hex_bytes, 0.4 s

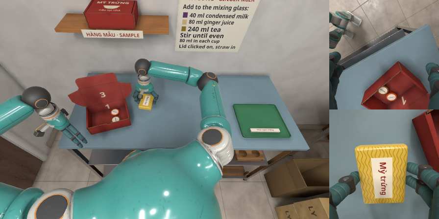R -87 699 576, -1 100 0, -99 -1 16, 67, tips 0 -45 145, 12 40 146, -12 40 147. L -388 628 329, 0 100 -1, -84 1 54, 126, tips 0 75 146, 12 -74 146, -12 -74 147. Base. Camera 833, 2 80 60, 100 -2 0

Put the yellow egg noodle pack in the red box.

93EBD481A7F780A43A952800800800800800800800800800800800800800800800000800800800800800800800800800800800800
